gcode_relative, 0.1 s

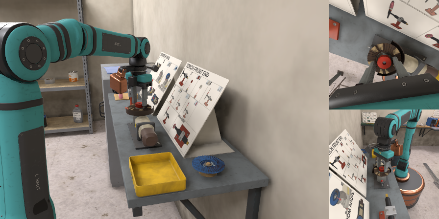R 371 504 122, 0 0 -100, 67 -75 0, 49. Camera 316 -582 445, 14 94 -31, 99 -15 0

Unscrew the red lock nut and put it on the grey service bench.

G91 G1 X0.1 Y0.1 Z-0.3 A0.0 B0.0 C-11.7 S48.7
